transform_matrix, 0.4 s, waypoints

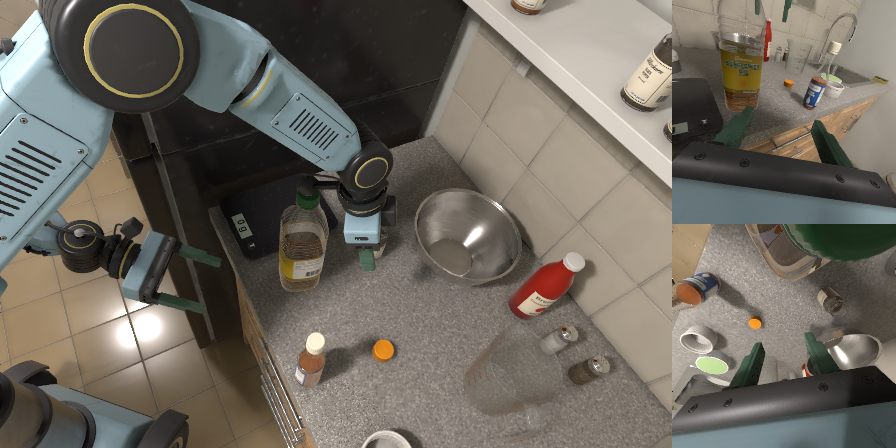R 385 -615 209, 4 -26 -97, 98 18 -1, 56. L 284 -364 93, 12 -97 -21, -99 -12 0, 80. Camera -10 -595 817, 57 6 -82, 28 -95 12
right matrix: -0.177 0.984 0.036 0.385 0.950 0.180 -0.256 -0.615 -0.259 -0.011 -0.966 0.209; gripper: 0.056
left matrix: 0.027 -0.993 0.119 0.284 -0.207 -0.122 -0.971 -0.364 0.978 0.002 -0.208 0.093; gripper: 0.080

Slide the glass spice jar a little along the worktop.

right matrix: -0.709 0.662 0.243 0.439 0.624 0.749 -0.222 -0.620 -0.329 -0.006 -0.944 0.199
left matrix: 0.026 -0.993 0.119 0.283 -0.207 -0.122 -0.971 -0.365 0.978 0.001 -0.208 0.092
